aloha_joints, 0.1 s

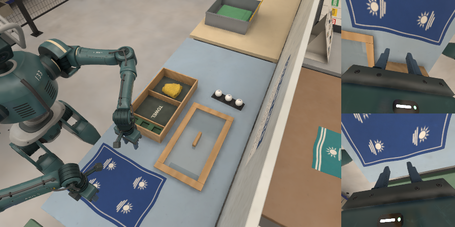R joints 92 38 -99 94 91 -83 -33, 488 -171 147, -1 0 -100, 100 -2 -1, 47. L joints 94 26 -101 88 94 -80 -31, 496 96 145, 0 -1 -100, -100 4 0, 46. Torso joints 410. Base. Camera 903 -228 1009, -31 52 -80, 87 49 -2
[1.638, 0.458, -1.764, 1.543, 1.638, -1.402, -0.537, 0.41, 1.612, 0.667, -1.719, 1.644, 1.597, -1.453, -0.577, 0.42, 0.410, 0.000, 0.000, 0.000]

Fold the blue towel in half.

[1.638, 0.461, -1.764, 1.546, 1.638, -1.401, -0.537, 0.41, 1.612, 0.665, -1.719, 1.645, 1.596, -1.454, -0.574, 0.42, 0.410, 0.000, -0.017, 0.000]
